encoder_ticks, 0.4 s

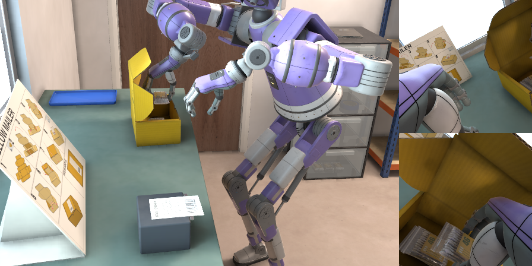R joints 138 18 -103 115 68 -92 115, 483 2 938, -1 -1 -100, 95 -31 -1, 43, tips 15 19 124, 21 76 125, 4 78 125, -13 77 121. L joints 71 91 -31 127 89 -50 22, 465 268 994, 11 -22 -97, -93 32 -17, 35, tips 15 -22 124, 21 -71 125, 4 -72 125, -13 -72 122. Torso joints 354. Base. Camera 989 1301 1480, -40 -80 -44, -90 44 2
3616,2252,878,3361,2816,996,3361,43,15,19,124,21,76,125,4,78,125,-13,77,121,2860,3080,1700,3488,3061,1484,2302,35,15,-22,124,21,-71,125,4,-72,125,-13,-72,122,354,0,0,2048

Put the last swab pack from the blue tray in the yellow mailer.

3582,2197,895,3255,2782,1028,3283,29,16,28,122,21,69,124,4,76,124,-13,76,121,2861,3081,1701,3489,3064,1485,2302,35,15,-23,124,21,-71,125,4,-72,125,-13,-72,121,353,0,0,2048
